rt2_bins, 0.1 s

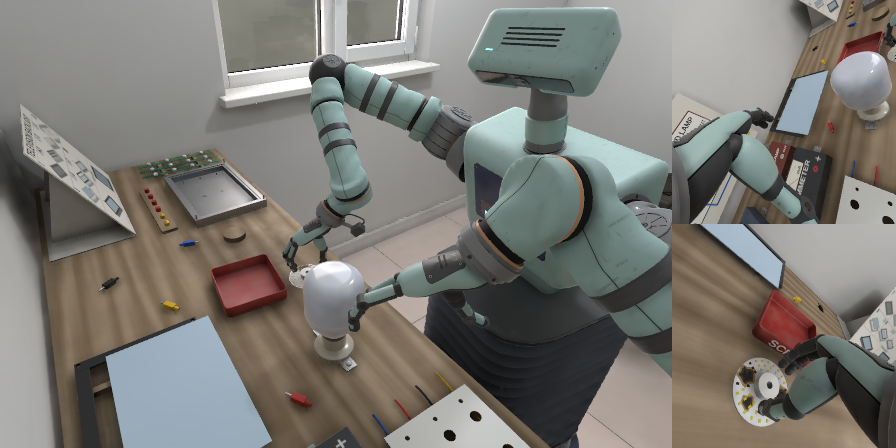R 478 -191 33, 0 1 -100, 97 -24 0, 46, tips 12 10 105, 18 69 105, 3 68 105. L 484 215 242, 0 0 -100, -91 41 0, 81, tips 13 32 89, 18 -110 90, 4 -111 91. Base. Camera 696 474 591, -33 -77 -54, -92 39 0

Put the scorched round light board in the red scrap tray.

0 128 128 126 128 128 128 122 128 131 128 128 126 128 128 127 128 128 128 128 128 128 128 0 128 128 128 128 128 128 128 128 128 128 128 128
